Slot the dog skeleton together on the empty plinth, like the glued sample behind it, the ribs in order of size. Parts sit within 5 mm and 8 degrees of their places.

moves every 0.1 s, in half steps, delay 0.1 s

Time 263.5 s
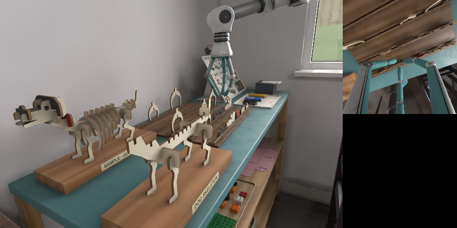C517 R550551486501600500600499506023t500482700i515509699m485509699e632453507

R595534606500546500500
R598532604500546500500e582492476
R602532601501546502500e573494475
R604532597503546500500e572498473
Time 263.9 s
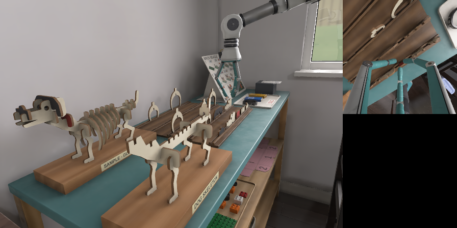C517 R564557504501600499598499481023t500482700i515509699m485509699e646451504

R606532593503546500500
R602532586503540500500
R594534574501534502500
R573536557501522502500
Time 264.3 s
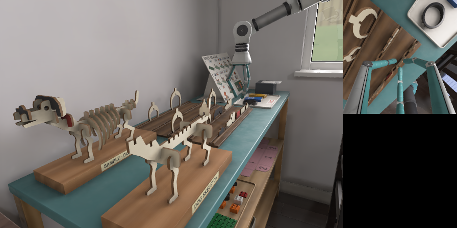C517 R579562520500600499590499457023t500482700i515509699m485509699e658451500

R551536537e509512496
R530526520e500514500
hold
hold
